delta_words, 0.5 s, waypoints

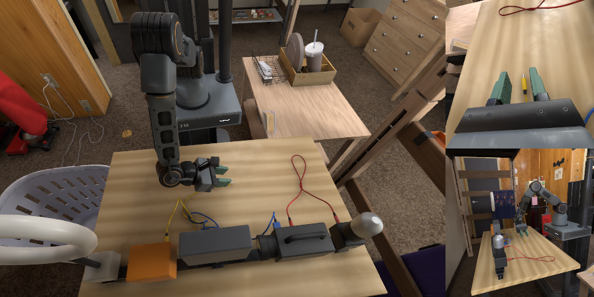R 7 608 334, 84 51 19, 21 1 -98, 36. Base. Camera 667, 0 80 60, 100 0 0

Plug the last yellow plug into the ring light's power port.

R left 1 down 36 near 2 cw 1 close 11 B500500500
